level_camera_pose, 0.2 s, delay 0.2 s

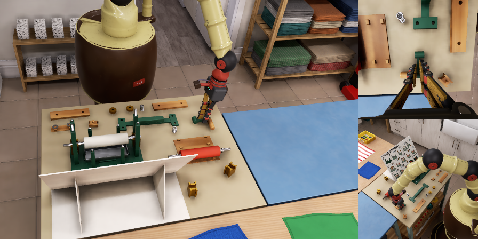R 212 992 1102, -13 99 -3, -26 0 97, 7. Base. Camera 1017, 7 68 73, 99 -11 0
R553748525487599497474500597007 B500500500

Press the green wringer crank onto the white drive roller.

R553748525488599497474500597000
